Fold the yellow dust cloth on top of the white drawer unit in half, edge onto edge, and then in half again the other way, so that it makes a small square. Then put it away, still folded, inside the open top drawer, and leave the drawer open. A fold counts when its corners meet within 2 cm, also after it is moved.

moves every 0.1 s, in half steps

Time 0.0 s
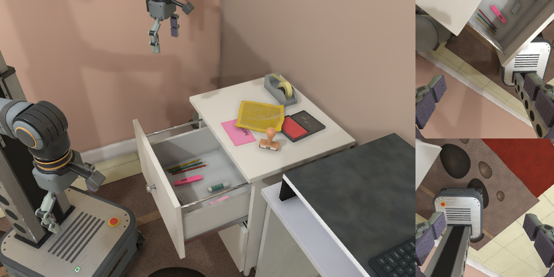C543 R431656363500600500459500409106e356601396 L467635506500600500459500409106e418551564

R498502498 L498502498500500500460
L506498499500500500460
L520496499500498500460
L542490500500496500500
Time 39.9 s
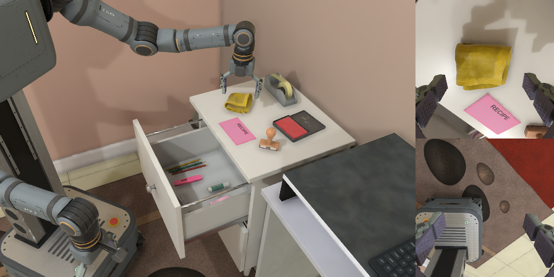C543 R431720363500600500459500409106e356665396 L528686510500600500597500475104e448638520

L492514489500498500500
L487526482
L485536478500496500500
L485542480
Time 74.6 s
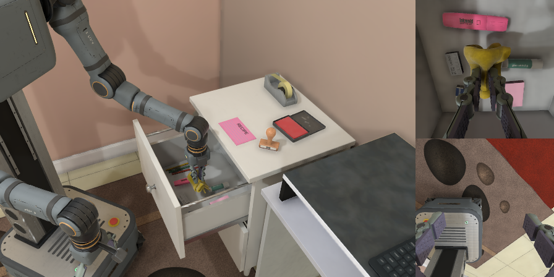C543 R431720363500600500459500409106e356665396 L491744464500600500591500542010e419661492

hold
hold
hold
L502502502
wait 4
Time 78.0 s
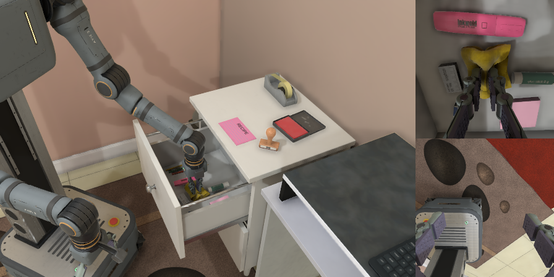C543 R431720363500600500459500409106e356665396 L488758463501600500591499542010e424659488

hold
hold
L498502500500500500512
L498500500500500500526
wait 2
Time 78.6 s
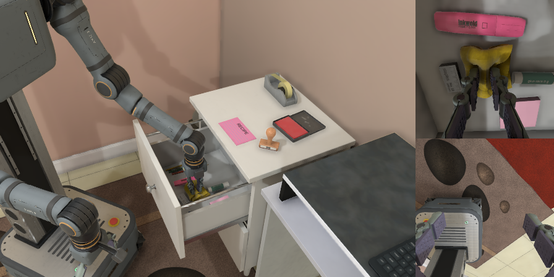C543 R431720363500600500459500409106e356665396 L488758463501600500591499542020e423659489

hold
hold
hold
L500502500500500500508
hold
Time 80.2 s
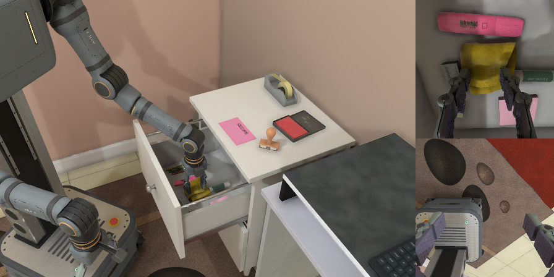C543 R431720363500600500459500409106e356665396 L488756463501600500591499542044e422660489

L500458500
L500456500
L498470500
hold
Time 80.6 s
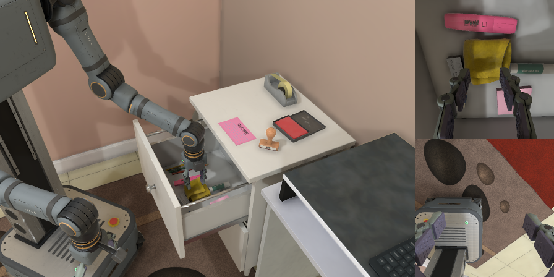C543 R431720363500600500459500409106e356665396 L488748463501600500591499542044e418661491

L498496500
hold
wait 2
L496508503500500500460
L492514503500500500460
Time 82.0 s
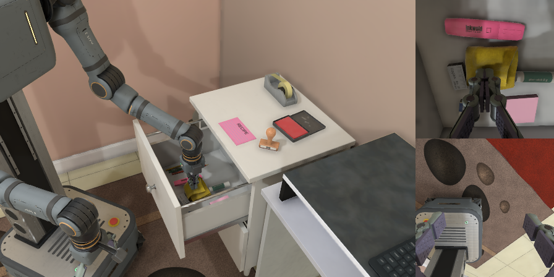C543 R431720363500600500459500409106e356665396 L486754464500600500591500542000e419661491

L504526499
L506522499
L508518501
L512512500
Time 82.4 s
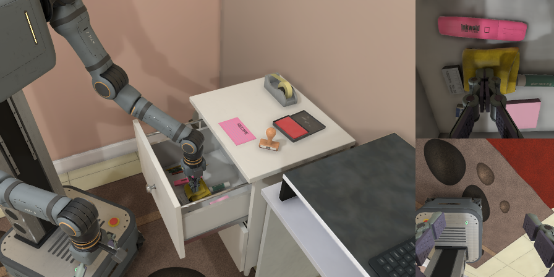C543 R431720363500600500459500409106e356665396 L487758464500600500591500542000e422660490

L514508500
L514504500
L514502500
L514502500
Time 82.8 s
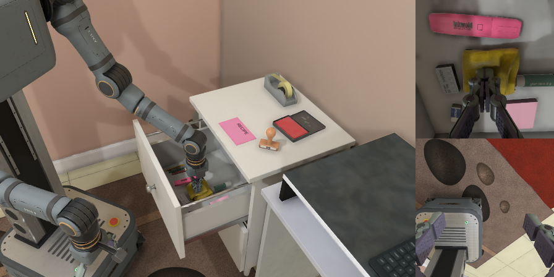C543 R431720363500600500459500409106e356665396 L490758464500600500591500542000e425658488

hold
L504500499
L502490500
L500478500
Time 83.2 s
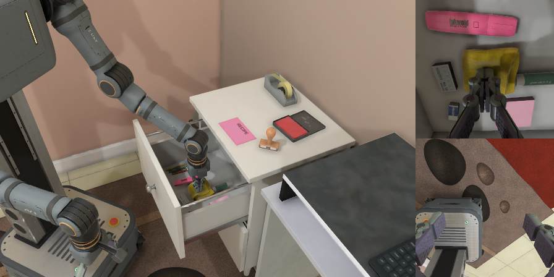C543 R431720363500600500459500409106e356665396 L491757464500600500591500542000e427658488

L500472500
L498470500500500500540
L494470499500500500540
L488472498500500500540
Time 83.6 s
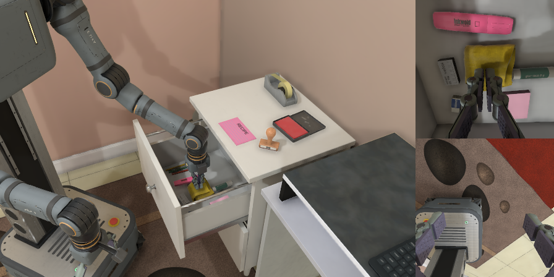C543 R431720363500600500459500409106e356665396 L491753464500600500591500542002e423660490

L483472496500500500540
L483476496500498500531
L490484497
hold
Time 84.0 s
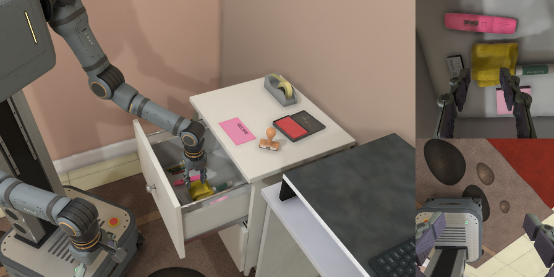C543 R431720363500600500459500409106e356665396 L488748463501600500591499543044e418661492

hold
L498500500
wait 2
L498502500
hold
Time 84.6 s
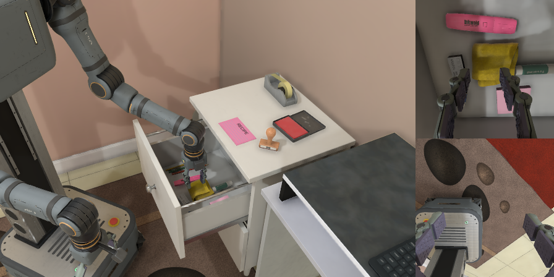C543 R431720363500600500459500409106e356665396 L488748463500600500590500543044e418662492

hold
L500504500
hold
hold
hold
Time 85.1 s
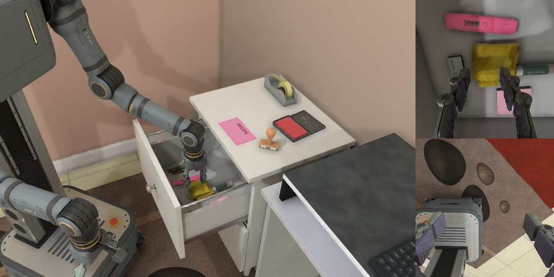C543 R431720363500600500459500409106e356665396 L488748463500600500590500543044e418661491

L503504504500502500540
L505508507500502500540
L510512511500502500540
L512514511500500500540
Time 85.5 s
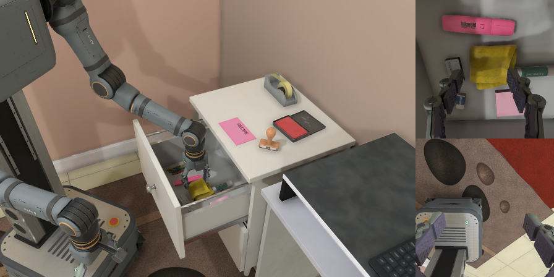C543 R431720363500600500459500409106e356665396 L489749464500600500591500542066e419661492

L514514510500500500531
L512514512
L510514513
L510512511
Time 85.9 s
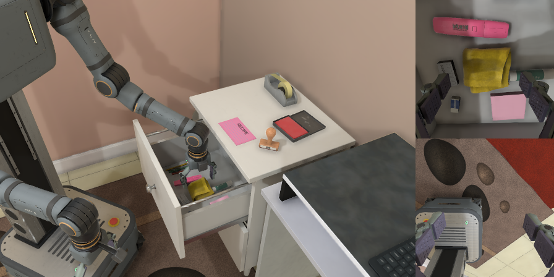C543 R431720363500600500459500409106e356665396 L491752466500600500591500542096e423660492

L507510509
L505508505
L502512502
L500522500
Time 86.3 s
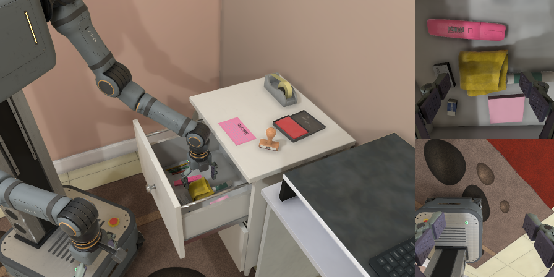C543 R431720363500600500459500409106e356665396 L492753467500600500591500542096e424659491

L498532498
L498536500
L498532500495500497500
L498528502493500495500
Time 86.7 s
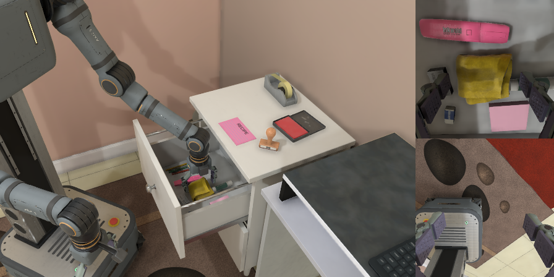C543 R431720363500600500459500409106e356665396 L492758467500600500591500542096e428657489

L500526502489500493500
L500526500485500492500
L500526500483500492500
L498522500483500492500
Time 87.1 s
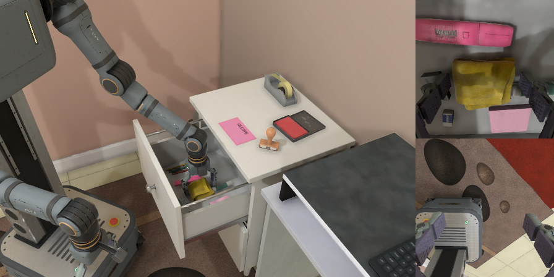C543 R431720363500600500459500409106e356665396 L492763467504600492591500542096e428657491

L498516502
L498508502494500497489
L500500500
L498494500500500500479
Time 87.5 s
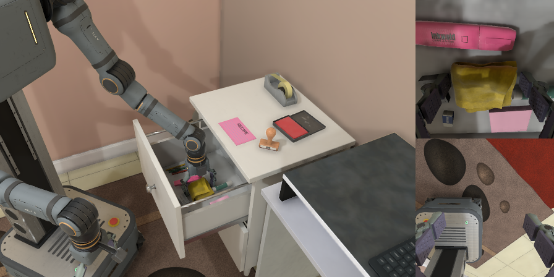C543 R431720363500600500459500409106e356665396 L492764467506599488591500542094e427658493

L498492500
L498492502500500500475
L500494502
L500498502
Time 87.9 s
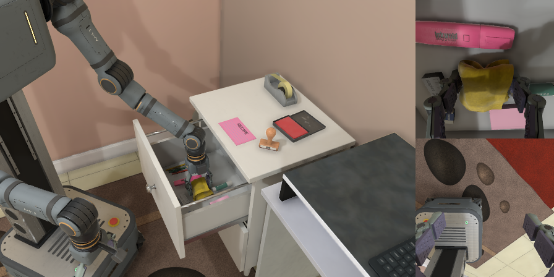C543 R431720363500600500459500409106e356665396 L492762468506599488591500542065e426659494

L500498500500500498497
L498498500500500498490
L498500500500500500504
L500502500500500500520
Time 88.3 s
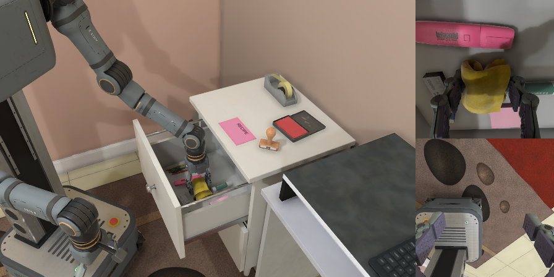C543 R431720363500600500459500409106e356665396 L492762468506599488591500542055e425659494

L502504500
L502506498500500500533
L500508498
L500508498500500500514
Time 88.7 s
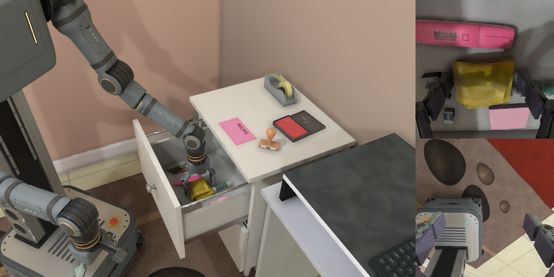C543 R431720363500600500459500409106e356665396 L492762467506599488591500542090e426658493

hold
L500500500
L500496500
L500490500502500500500
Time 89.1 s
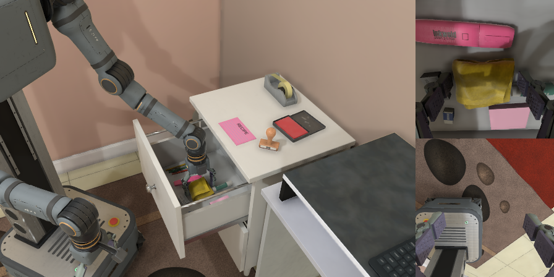C543 R431720363500600500459500409106e356665396 L492762467506599488591500542092e426658493

L498480500506500503500
L500470500513500506500
L500460498519500507500
L499456496521500509500
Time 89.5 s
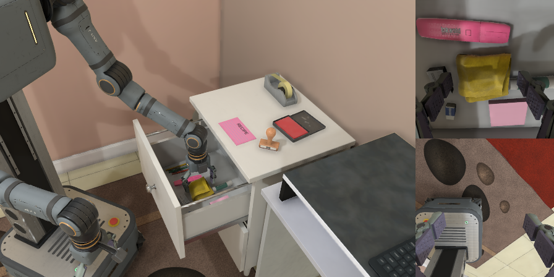C543 R431720363500600500459500409106e356665396 L492757467503600495591500542092e425659493

L494456489
L491460481509500505500
L489466477
L491472477
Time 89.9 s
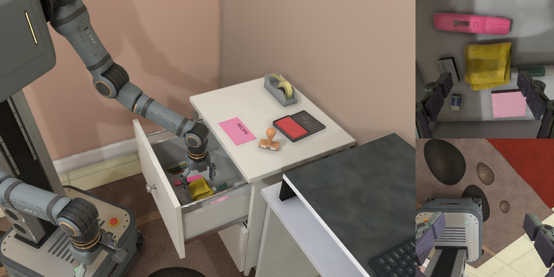C543 R431720363500600500459500409106e356665396 L491750464500600500591499542092e422660491

L492482485
hold
hold
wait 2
L499500508500500500460
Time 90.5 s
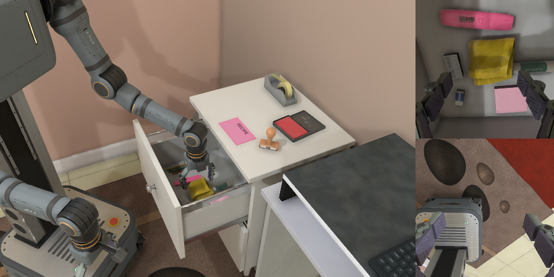C543 R431720363500600500459500409106e356665396 L490749463500600500591500542092e421660490

L496498517500500500460
L495496525500500500460
L494496529500500500460
L494494529500500500460
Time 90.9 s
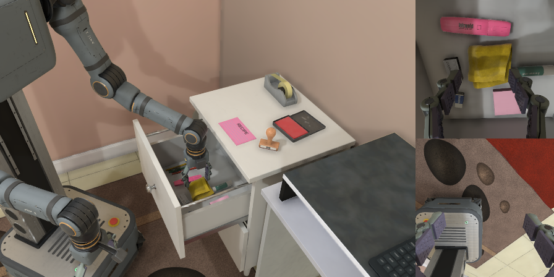C543 R431720363500600500459500409106e356665396 L490748466500600500591500542063e419661493

L494496531
L494496529
L495496525
L499498518
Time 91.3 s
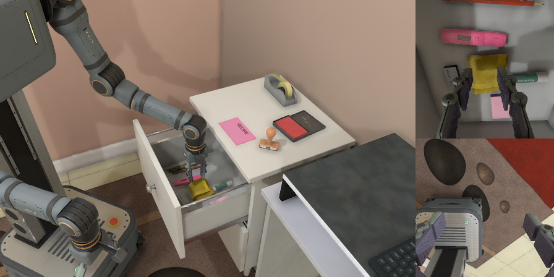C543 R431720363500600500459500409106e356665396 L489747471500600500591500542036e418662497

L497502510
L499512504
L498522500
L500532500
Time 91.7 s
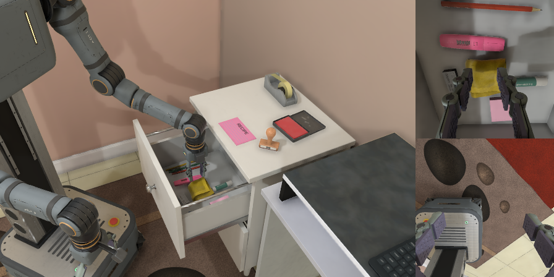C543 R431720363500600500459500409106e356665396 L489748472500600500591500542036e418662497

L498536498
L500534498
L499530496500500498500
L502528498
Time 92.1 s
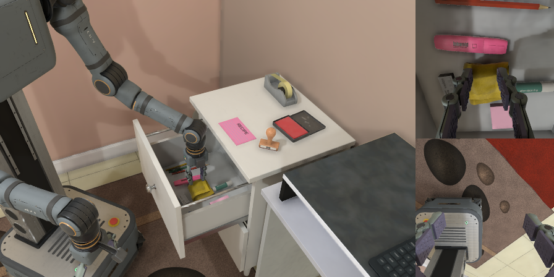C543 R431720363500600500459500409106e356665396 L489754472500600500591500542036e420661495

L502526498
L502524498
L500520498
L500514498
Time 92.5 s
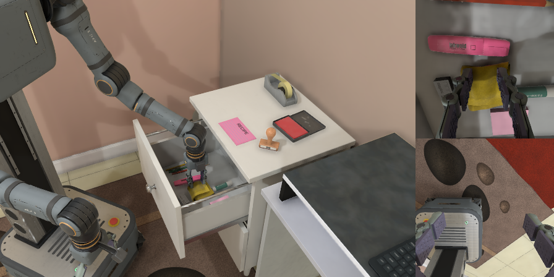C543 R431720363500600500459500409106e356665396 L489758471500600500591500542036e423660494

hold
hold
hold
L500492500
L498482500
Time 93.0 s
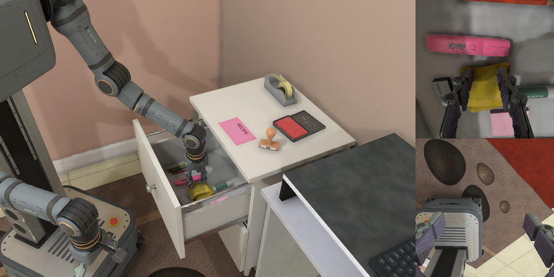C543 R431720363500600500459500409106e356665396 L489758471501600500591499542036e423660493

L498468500
L498462498500500500508
L501464492
L501470482
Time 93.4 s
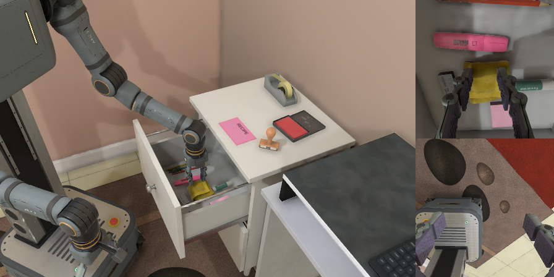C543 R431720363500600500459500409106e356665396 L489753471501600500591499542036e420661495

L502478469
L501482462
L502486459
L501490465
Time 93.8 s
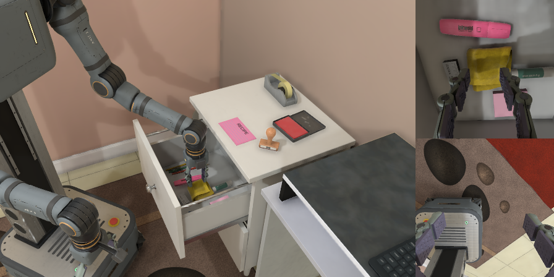C543 R431720363500600500459500409106e356665396 L490749465500600500591499542044e419661492

hold
hold
hold
hold
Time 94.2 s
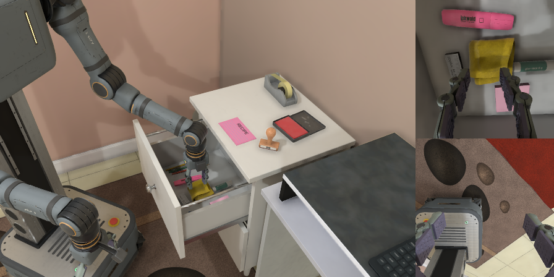C543 R431720363500600500459500409106e356665396 L490748463500600500591499542044e420661491

L491504505500500500460
L481504511500500500460
L474506518500500500460
L472506520500500500464
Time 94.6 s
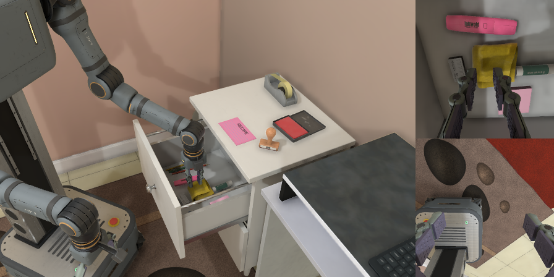C543 R431720363500600500459500409106e356665396 L487748464500600500591499542017e417662492

L470506520
L470506520
L470506520
L474506518
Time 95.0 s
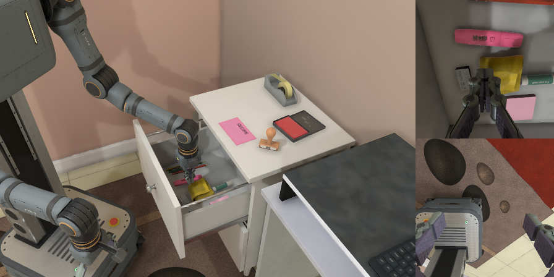C543 R431720363500600500459500409106e356665396 L483749467500600500591500542000e413663495

L482504513
L491506507
L496514503
L498522500
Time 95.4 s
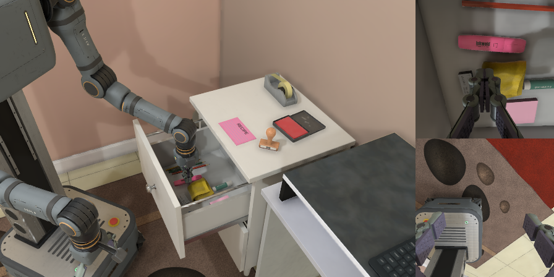C543 R431720363500600500459500409106e356665396 L481750469500600500591500542000e411664497

L498530500
L500530500
L502528500
L506522499
